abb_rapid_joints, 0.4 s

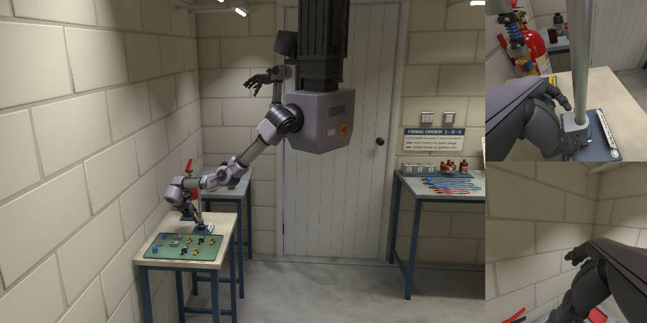R joints 61 -20 117 -5 -110 26, 579 -122 690, 45 50 -74, 89 -24 38, 96, tips 15 -12 123, 26 105 124, 5 106 125, -16 106 122, -40 102 103. L joints 32 22 45 61 -80 -51, 506 351 67, -33 -32 -89, -79 61 8, 28, tips 15 -17 124, 23 -76 125, 5 -43 67, -12 -41 60, -27 -39 53. Torso joints 681. Base. Camera -1016 1383 912, 71 -64 -28, -67 -74 -2
T_ROB_R: MoveAbsJ [60.9,-19.7,117.1,-5.4,-110.0,26.5], vmax, fine, tool0;
T_ROB_R: g_MoveTo 96.0;
T_ROB_R: Set_thumb [15.0,-12.0,123.1];
T_ROB_R: Set_index [25.9,105.4,124.4];
T_ROB_R: Set_middle [5.0,106.3,125.3];
T_ROB_R: Set_ring [-16.1,106.2,121.7];
T_ROB_R: Set_little [-39.7,102.0,103.2];
T_ROB_L: MoveAbsJ [31.5,22.3,45.0,60.9,-79.9,-51.3], vmax, fine, tool0;
T_ROB_L: g_MoveTo 27.5;
T_ROB_L: Set_thumb [15.1,-17.1,124.3];
T_ROB_L: Set_index [23.1,-75.9,125.5];
T_ROB_L: Set_middle [5.0,-43.4,67.2];
T_ROB_L: Set_ring [-11.5,-40.9,60.0];
T_ROB_L: Set_little [-27.5,-39.2,53.4];
Set_torso [681.3];
Set_base [0.0,0.0,0.0];

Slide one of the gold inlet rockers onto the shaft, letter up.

T_ROB_L: MoveAbsJ [17.5,29.9,62.5,67.7,-69.5,-30.1], vmax, fine, tool0;
T_ROB_L: g_MoveTo 31.8;
T_ROB_L: Set_thumb [15.1,-14.2,124.3];
T_ROB_L: Set_index [23.4,-78.4,125.4];
T_ROB_L: Set_middle [5.0,-43.0,73.0];
T_ROB_L: Set_ring [-11.4,-40.4,65.4];
T_ROB_L: Set_little [-27.4,-37.8,59.3];
